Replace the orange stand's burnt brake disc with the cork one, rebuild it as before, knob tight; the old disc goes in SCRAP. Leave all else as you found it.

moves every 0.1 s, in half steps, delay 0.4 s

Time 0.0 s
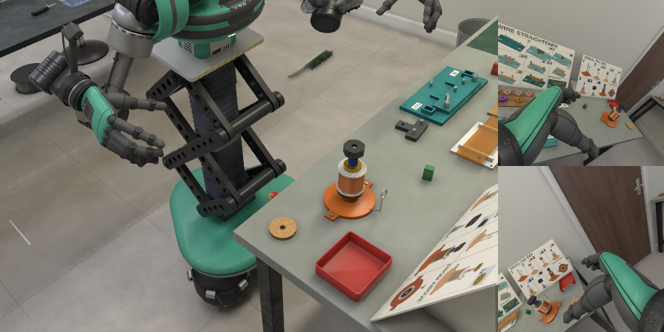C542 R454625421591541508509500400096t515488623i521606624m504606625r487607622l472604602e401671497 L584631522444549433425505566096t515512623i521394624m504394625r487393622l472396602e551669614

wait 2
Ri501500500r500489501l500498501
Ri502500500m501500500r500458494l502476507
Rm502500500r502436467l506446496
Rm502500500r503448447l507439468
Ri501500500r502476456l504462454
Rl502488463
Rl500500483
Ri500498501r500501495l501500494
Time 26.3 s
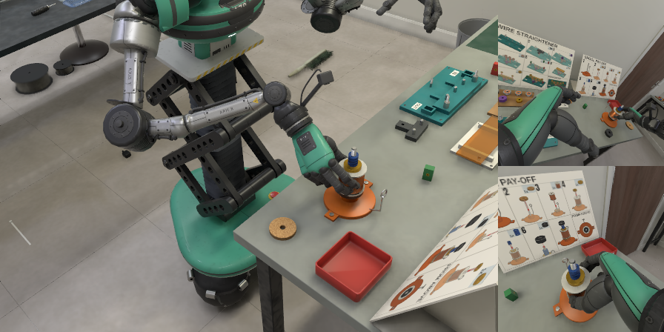C542 R541674434564577500500500400045t515516624i523576625m506576625r490540564l479539558e427658464 L584631522444549433425505566096t515512623i521394624m504394625r487393622l472396602e551669614

Rt503535490i499483496m500483495l500500498
R500494500
R500486500499500502500t502534490r500501497l500501498
R500474500499500504500
R500458500t503532491i499484497m500483495e509484486
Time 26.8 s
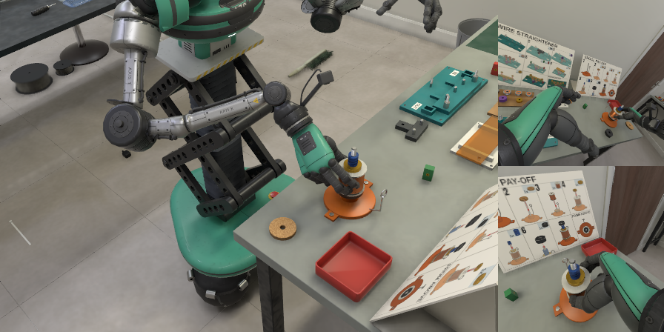C542 R541674434564577500500500400044t515516625i523575625m506575625r490540561l479539555e427658464 L584631522444549433425505566096t515512623i521394624m504394625r487393622l472396602e551669614

R498446499
R498442499500500500500t505531492i498485497m500484495r500501499l500501499
R497436501t505530493i498486497m500485496
R497434501t505528494i498487497m500486496r500501499l500501499
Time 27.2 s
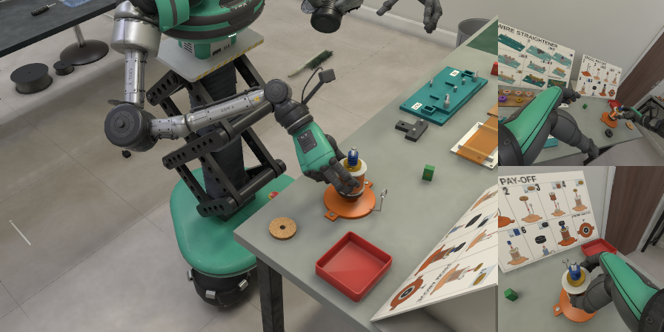C542 R541672434563578500500500400044t513516624i524575625m506575625r490541558l478540552e428657463 L585631522444549433425504566096t515512623i521394624m504394625r487393622l472396602e551669614

R497438501t505527494r500502499
R498442499i499488497
R500444500t504526494m500487496e516480487
R499448502e514480486
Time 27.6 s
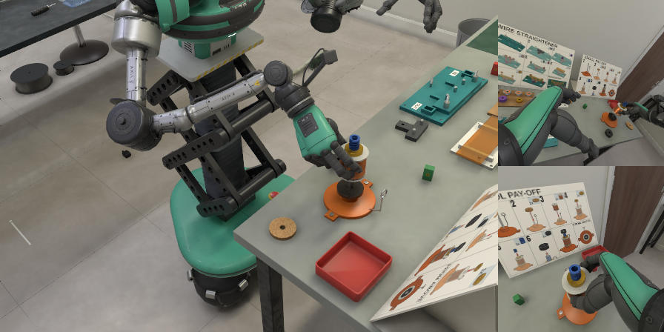C542 R541661434563578500500500400044t513516624i523575625m506575625r490541557l478541551e431654461 L585631522444549433425505566096t515512623i521394624m504394625r487393622l472396602e551669614

R497462501t504528494m500487496
R497480501t504529493i499486497m500486496
Rt504530492m500485495
hold
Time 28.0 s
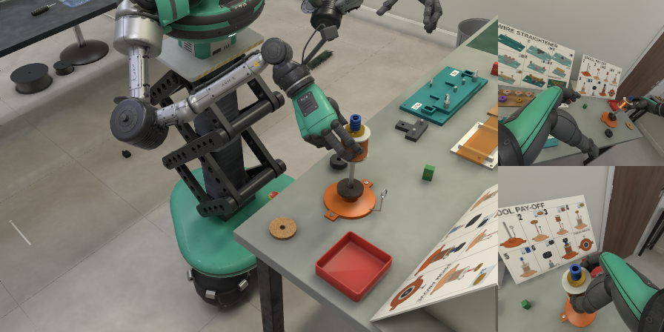C542 R541649434563578500500500400044t514516624i524575625m506575625r490543556l478542551e435651458 L584631522444549433425505566096t515512623i521394624m504394625r487393622l472396602e551669614

hold
hold
hold
hold
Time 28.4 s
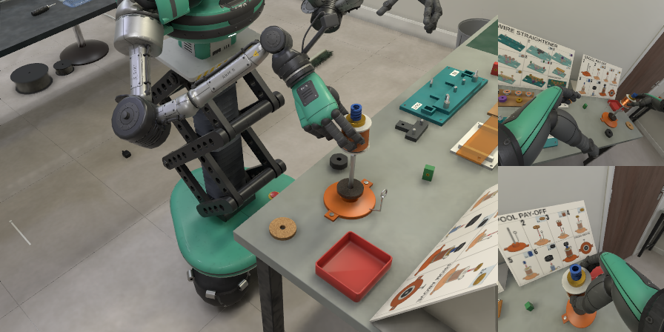C542 R541645434562578500500500400044t514516624i524575625m506575625r490543556l478542551e436649457 L585631522444549433425504566096t515512623i521394624m504394625r487393622l472396602e551669614

Rt505529493i498486497
hold
R499494502
hold
R501492503
R508478512
R521464525
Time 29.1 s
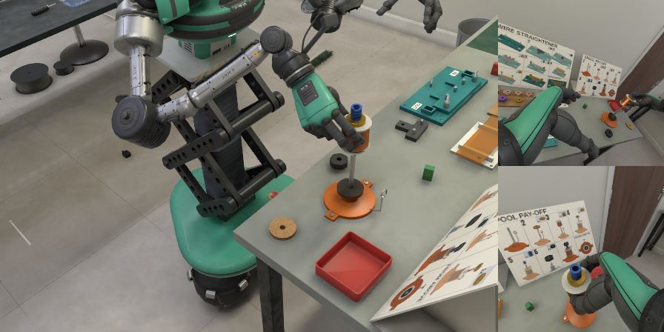C542 R541645434563578500500500400044t514516624i524575625m506575625r490543556l478542551e436649457 L585631522444549433425505566096t515512623i521394624m504394625r487393622l472396602e551669614

R539472540500502500500
R553498554
R553538554500502500500
R547570547e525526524
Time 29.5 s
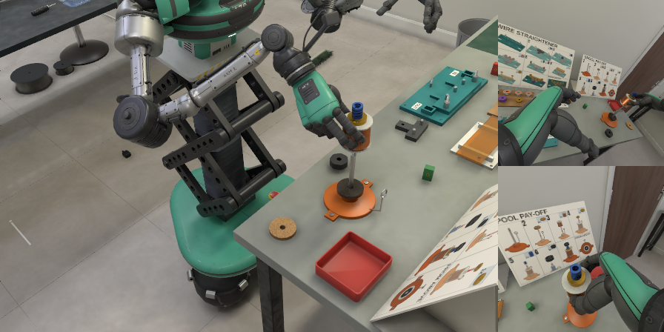C542 R542643435563578500500500400044t514516624i524575625m506575625r490543556l478542551e438649457 L584631522444549433425505566096t515512623i521394624m504394625r487393622l472396602e551669614

R540588541500502500500e514530526
R539588540e515530529
R539588540e516530532
R536588541501502498500e516530532
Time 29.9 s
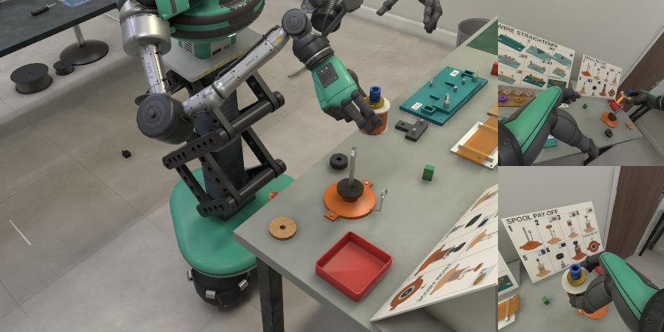C542 R552644444562578500499500400044t515516624i524575625m506575625r490543556l478542551e449650459 L585631522444549433425505566096t515512623i521394624m504394625r487393622l472396602e551669614

R532578535e517524530
R526564529e516518525
R516542519e511512517
R507528511e505508510
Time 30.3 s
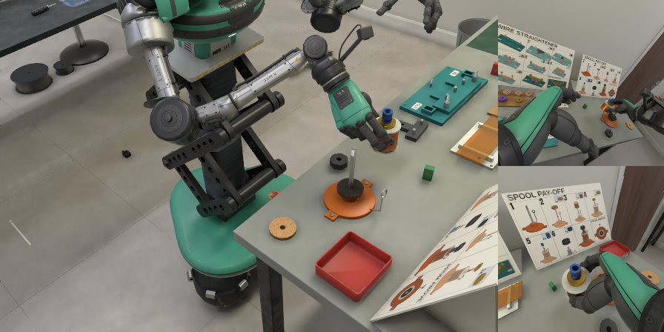C542 R562663452562578499498500400044t515516624i524575625m506575625r490543556l478542551e453656465 L584631522444549433425505566096t515512623i521394624m504394625r487393622l472396602e551669614

R502516505e500504506
R499516502e499504504
R499516502e499504504
R497516501e497504503
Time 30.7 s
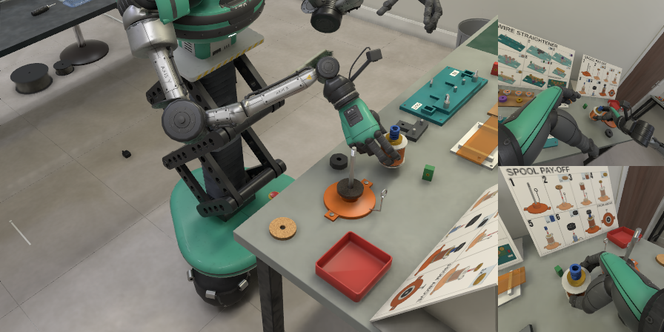C542 R568678458562578498497500400044t515516624i524575625m506575625r490543556l478542551e456661471 L585631522444549433425505566096t515512623i521394624m504394625r487393622l472396602e551669614

R497506501
hold
hold
hold
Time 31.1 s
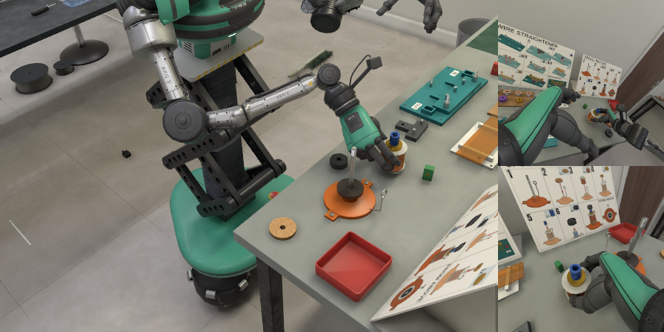C542 R569683458563578498497500400044t515516624i524575625m506575625r490543556l478542551e456662472 L585631522444549433425504566096t515512623i521394624m504394625r487393622l472396602e551669614

R500502500t502523495i499489498m500489497
Rt501508499i500496499m500496499
Rt500499500i500501500m500501500
Rt500499500i500501500m500501500
Rt500499500i499502500m500502500
Rt500498500i500502500m500502500
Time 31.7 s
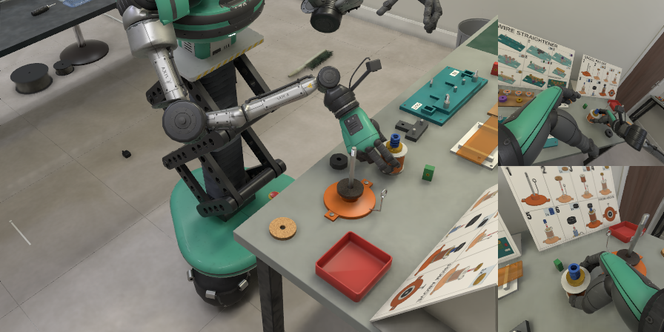C542 R569684458563578498497500400044t515516624i524575625m506574625r490543556l478542551e456662472 L584631522444549433425505566096t515512623i521394624m504394625r487393622l472396602e551669614

Rt500495500i500506500m500506500r500499501l500499501
Rt500494500i500507500m500507500r500499502
Rt500497500i500505500r500498506l501498505
Rr500499504l501499504
R497496501t500499500i500502500m500503500r500497504l501498504
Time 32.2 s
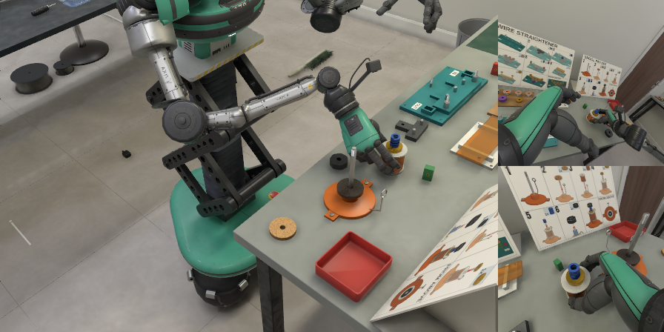C542 R569684458563578498497500400050t516513624i524578625m506577625r490543556l478542551e456662472 L584631522444549433425505566096t515512623i521394624m504394625r487393622l472396602e551669614

R485482501t500493500i500508500m500508500r500499505l501498503
R470466500t500488500i500513500m500513500
R458458499t500486500i500512500m500514500l500500502
R448458498
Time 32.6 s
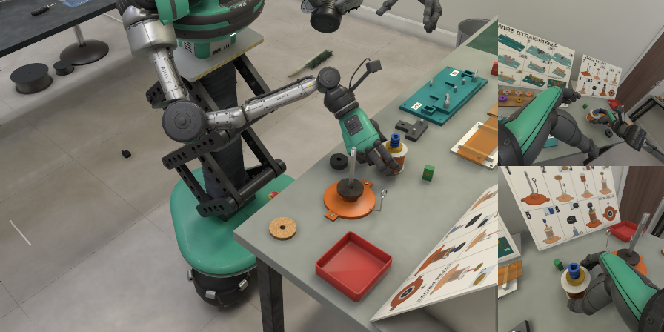C542 R569684458563578498497500400061t516508624i524584625m507584625r490541561l479540555e456662472 L584631522444549433425505566096t515512623i521394624m504394625r487393622l472396602e551669614

R429468495i500505500
R413478493r500500501l500501501e421492473
R402484489500498500500
R400488482
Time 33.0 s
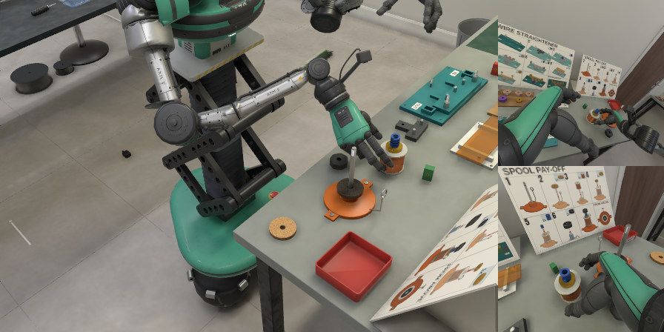C542 R563678459563578498497500400084t515497625i524596625m507596625r491540565l479538558e452662470 L584631522444549433425505566096t515512623i521394624m504394625r487393622l472396602e551669614

R413490459501498498500
R434492435501496498500e408454477
R467496417e440454478
R495498411500498500500e475468482
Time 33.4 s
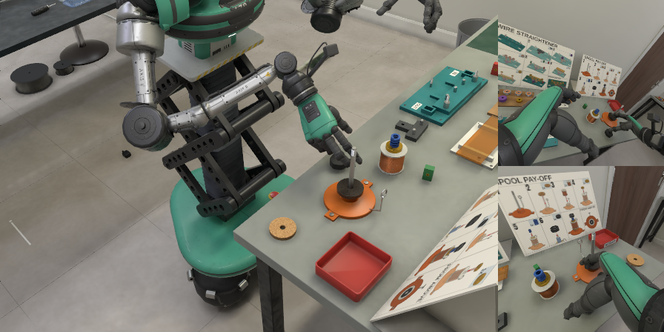C542 R543673457563577498498500400093t515493624i524601625m507601625r490540566l479539559e436660466 L584631522444549433425505566096t515512623i521394624m504394625r487393622l472396602e551669614

R507498424
R507500447
R502498471
hold
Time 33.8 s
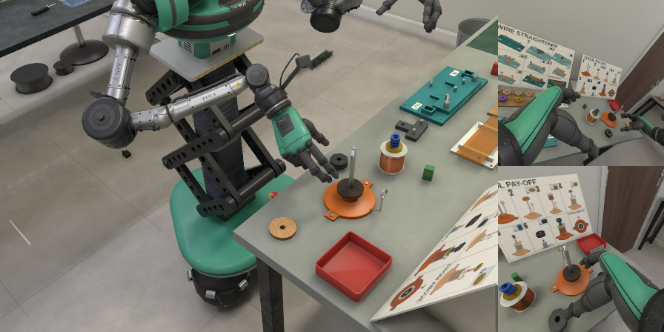C542 R532671443564577500500500400093t515492624i524601625m507601625r490540566l479539559e418652462 L584630522444549433425505566096t515512623i521394624m504394625r487393622l472396602e551669614

hold
hold
hold
hold
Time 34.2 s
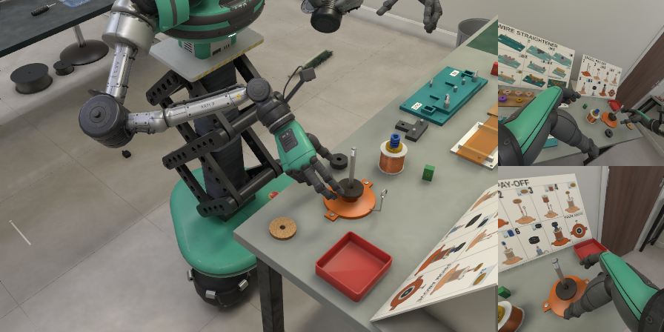C542 R532671434564577500500500400093t515492624i524601625m507601625r490540566l479539559e417650460 L584631522444549433425505566096t515512623i521394624m504394625r487393622l472396602e551669614

hold
R502500501
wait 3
Ri499500500m500499500
Rt499499500i497502500m499484498
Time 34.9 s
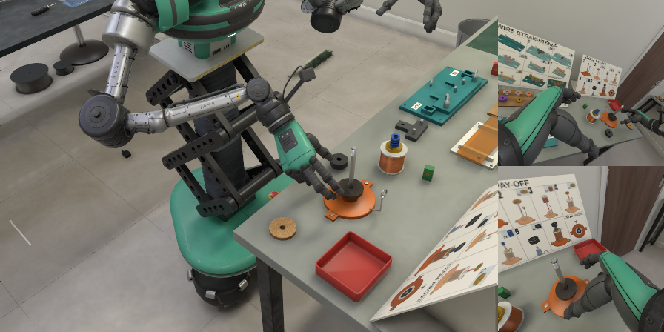C542 R532671434564577500500500400093t515492624i524601625m507601625r490540566l479539559e417650460 L584631522444549433425505566096t515512623i521394624m504394625r487393622l472396602e551669614

Rt499497499i494503499m498458485
Rt500496499i493504499m499448461
Ri494503499m501462455
Rm501484466
hold
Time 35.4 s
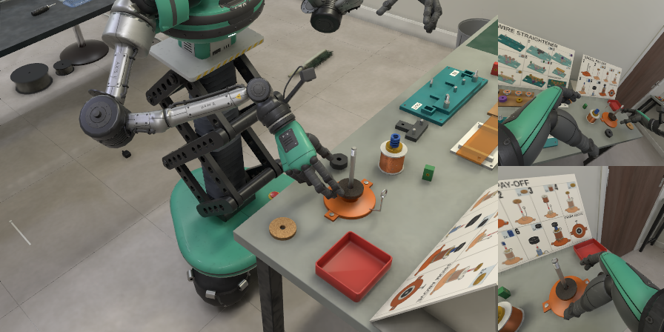C542 R533671434564577500500500400092t515492624i523602625m506597625r490540566l479539559e418650460 L584631522444549433425505566096t515512623i521394624m504394625r487393622l472396602e551669614

Rt500499500m500499495
hold
hold
hold
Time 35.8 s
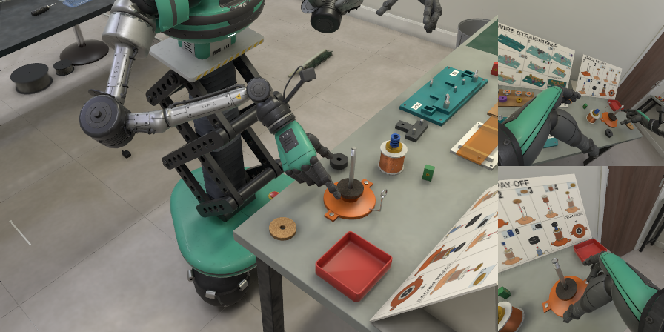C542 R533671434564577500500500400071t515488623i515605624m506544577r490540566l479539559e418650460 L584631522444549433425505566096t515512623i521394624m504394625r487393622l472396602e551669614

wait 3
R510512502t500503501i500495502
R521526501t500508502i500489502
R525530501t500513501
R525528501t500511500
R523526502t500503500i500496500
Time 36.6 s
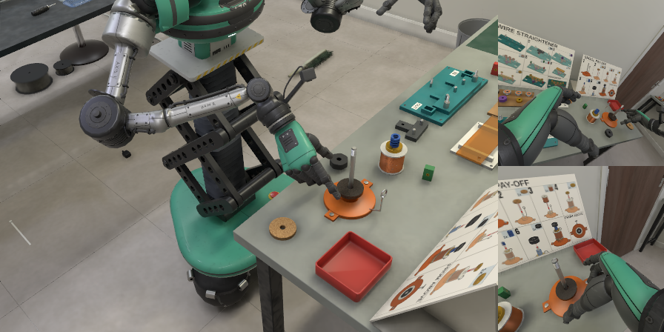C542 R533671434564577500500500400072t515488623i515606624m506543575r490540566l479539559e418650460 L584631522444549433425505566096t515512623i521394624m504394625r487393622l472396602e551669614

R519520501t500499500i500499500
R515516499t500507501i500492501m500500499r500500499
R513516500t500502500i500499500r499500500
R508510501t500505500i500495500r500500499
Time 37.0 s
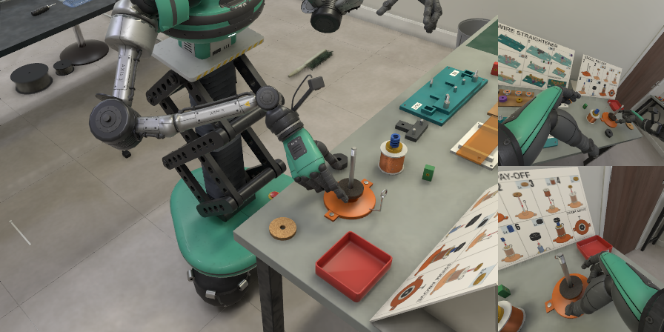C542 R537677434564577500500500400054t515500625i515595626m506543575r490540566l479539559e422654461 L584631522444549433425505566096t515512623i521394624m504394625r487393622l472396602e551669614

Rt500514500i500486500m500500497r500500497l500500498
Rt500502500i500498500m501500500r500501500l501500500
Rt500498499i500503499m500500501r500500501l500500501
Rt500494499i500502499
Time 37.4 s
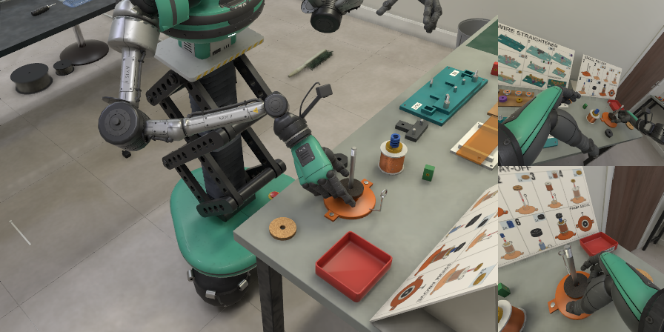C542 R541681434564577500500500400048t515504625i515589626m506543574r490540566l479539559e425656463 L584631522444549433425505566096t515512623i521394624m504394625r487393622l472396602e551669614

Ri500492499
Rt500505500i500496500
Rt501519499i501486499m500500498r500500498l501500498
Rt500505500i500497500m500500501r499500500l501500500
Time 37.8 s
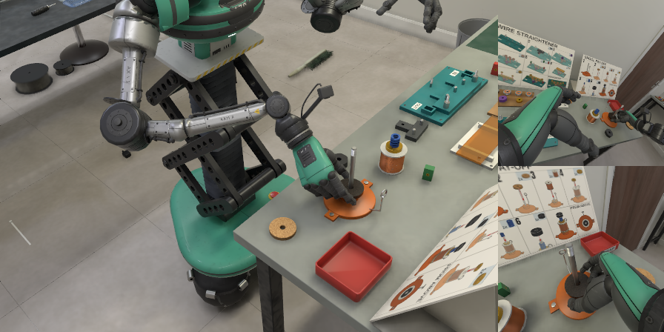C542 R541682434564577500500500400041t515508625i515585626m506543573r490541565l479539559e426656463 L584631522444549433425505566096t515512623i521394624m504394625r487393622l472396602e551669614

Ri500499500m500500501r500500501
Rt500512499i501486498m500500499r500500499l500500499
Rt502527495i503474494m500500497r500500497l500500497
Rt503535492i504467490
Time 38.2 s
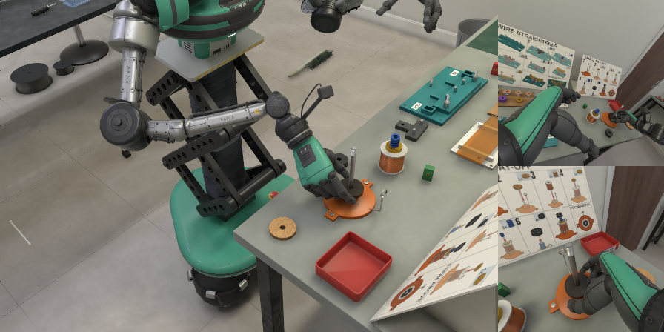C542 R541682434564577500500500400035t515511624i515579625m506543574r490540566l479539559e426656463 L584631522444549433425505566096t515512623i521394624m504394625r487393622l472396602e551669614

Ri504469491m500500497r500500497l501500497
Rt503532493m500500497r500500497
Rt502529494i502471493m500500497l501501498
Rt503525495i501475494m500500497r500500497l500501498
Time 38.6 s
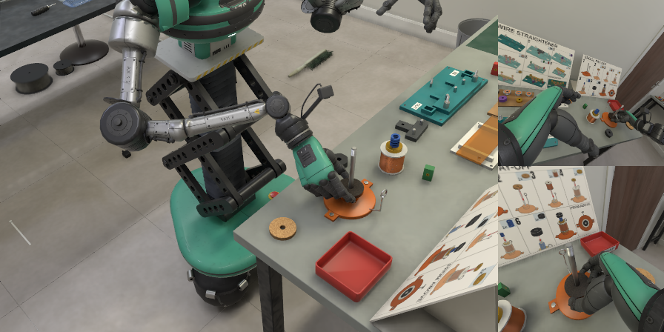C542 R541682434564577500500500400033t515512624i515577625m506543573r490540564l479539558e426656463 L584631522444549433425505566096t515512623i521394624m504394625r487393622l472396602e551669614

Rt503522497i500479496m501500497l500500498
Rt503518498i501482497m501500497r500501497l500500498
Rt502515498i501485497m500500497l500501498
Rt501513499i501487498
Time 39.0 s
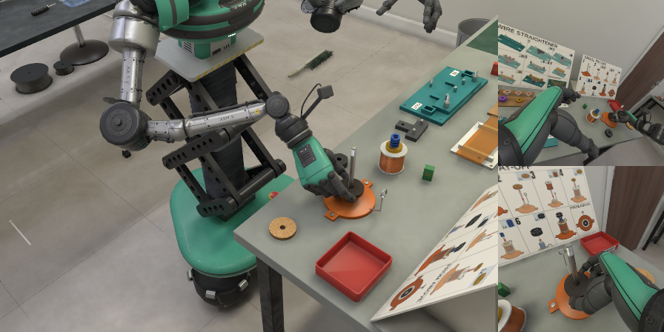C542 R541682434564577500500500400032t515513624i517577625m506543569r490540561l479539555e426656463 L584631522444549433425505566096t515512623i521394624m504394625r487393622l472396602e551669614

Rt500512499m500501498r500501499l500501499
Rt500516498i501485498l500501499
R498498499t501519497i502482497m500501499r500501499
Rt501520497i502481497m500501499r499501499
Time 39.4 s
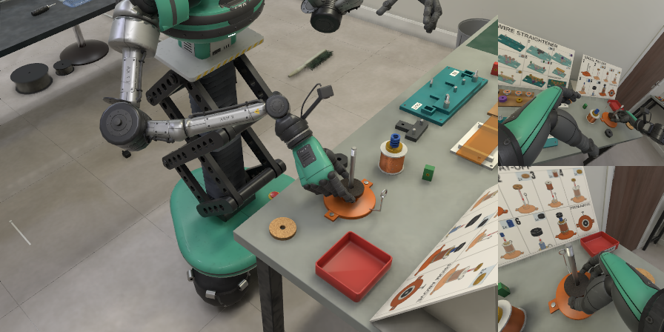C542 R541682434564577500500500400033t516512624i515577625m507543565r490541558l479540552e426656463 L584631522444549433425505566096t515512623i521394624m504394625r487393622l472396602e551669614

Rr499501499
R500496500r499501499
R500488500t500518498i502482497
R500476500
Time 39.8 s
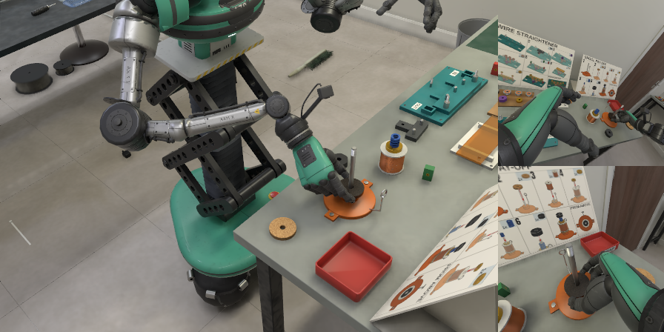C542 R541682434564577500500500400034t516512624i514577625m507544563r490542557l478542551e426656463 L584631522444549433425505566096t515512623i521394624m504394625r487393622l472396602e551669614

R500466500t500517498i502484497r500501500e500486487
R500454500t500516498
R500444500i502485497
R500438500
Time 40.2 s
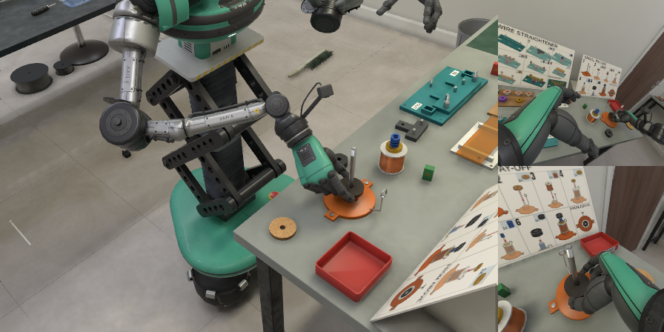C542 R541681434564577500500500400034t516512624i514577625m507545563r489543556l478542551e426656463 L584631522444549433425505566096t515512623i521394624m504394625r487393622l472396602e551669614

R500436500
R500438500t501518498i503483497
R500436500e512478485
R500440500t501519498i503482497
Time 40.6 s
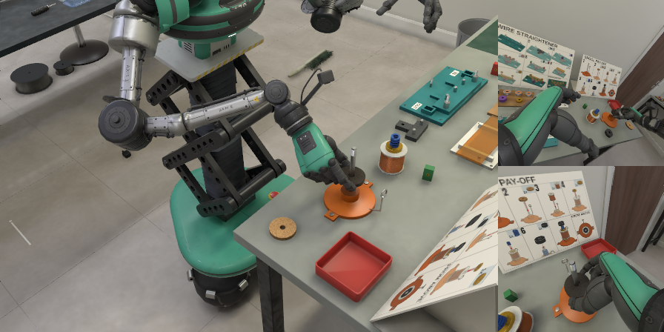C542 R541672434564577500500500400034t515512624i514577625m507545563r490543556l478542551e427653460 L584631522444549433425505566096t515512623i521394624m504394625r487393622l472396602e551669614

R500450500t501520497
R500466500t501521497i501480496
Ri501480496
R500496500
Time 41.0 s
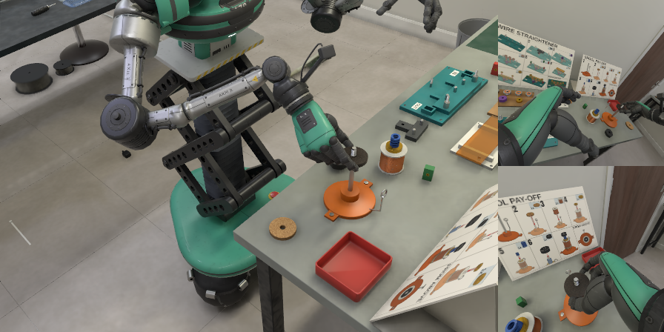C542 R541658434564577500500500400034t515512624i515577625m507545563r490543556l478542551e430650457 L584631522444549433425505566096t515512623i521394624m504394625r487393622l472396602e551669614

hold
hold
R499484480499498504500t501519498i502482497
R499474457498498510500
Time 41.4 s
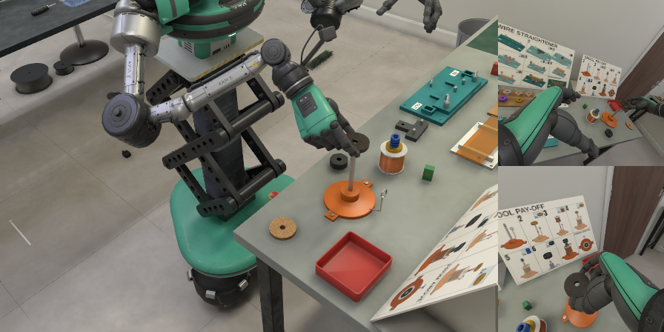C542 R541651434564577500500500400034t515512624i515577625m507545563r490543556l478542551e432647456 L584631522444549433425505566096t515512623i521394624m504394625r487393622l472396602e551669614

R500482430500500517500
R500504413500500523500
R500532408499500525500t501518498i502482497
R500556415498502523500
R500570419498502523500i502483497
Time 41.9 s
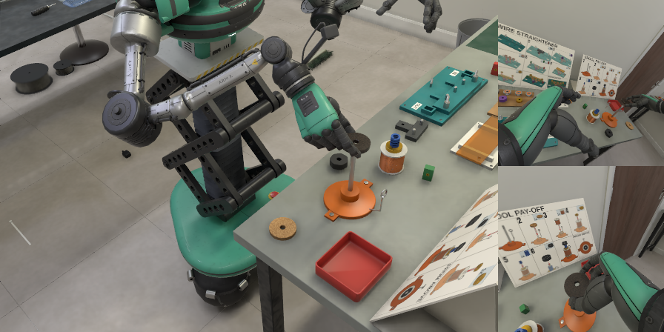C542 R541648429561579500501500400034t515512625i515577625m507545563r490543556l478542551e433645455 L584631522444549433425505566096t515512623i521394624m504394625r487393622l472396602e551669614

R499574421498500523500
R499574421498500523500e534490500
R500572425499500521500e540488500
R499568440498502516500
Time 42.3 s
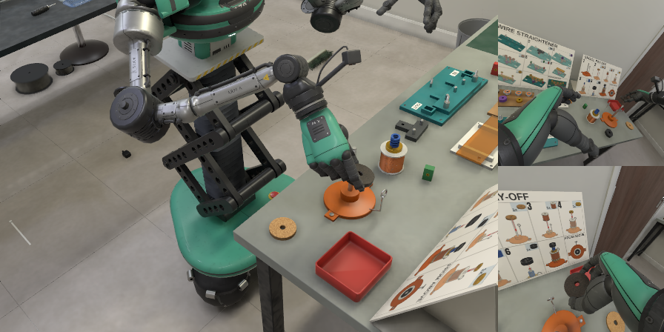C542 R540654411547588501501501400034t515512625i515577625m507545563r490543556l478542551e439641453 L584631522444549433425505566096t515512623i521394624m504394625r487393622l472396602e551669614

R500564460498502512500
R499558478
R500552494497500503500t501514498i501487498
R500544500t500505500i500495500
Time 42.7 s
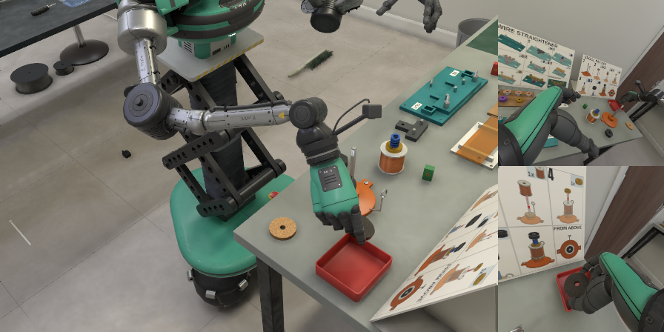C542 R539670394532595501501501400034t515512625i515577625m507545563r490543556l478542551e446640453 L584631522444549433425505566096t515512623i521394624m504394625r487393622l472396602e551669614

R499530502t500499500i500501500
R499516502t500499500i500501500
Rt500498500i500502500
R500500500t500498500i500502500
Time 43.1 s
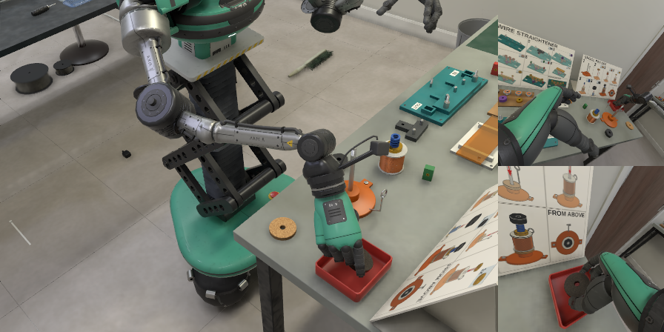C542 R539681388526597501500501400034t515512625i515577625m507545563r490543556l478542551e451641454 L584631522444549433425505566096t515512623i521394624m504394625r487393622l472396602e551669614

Rt500495500i500506500m500499502r500499501l500499501
Rt500497500i500507500m500499505r500500503
Rm500499506r500499505l501498505
R500496500m500500506r500497505l501499503
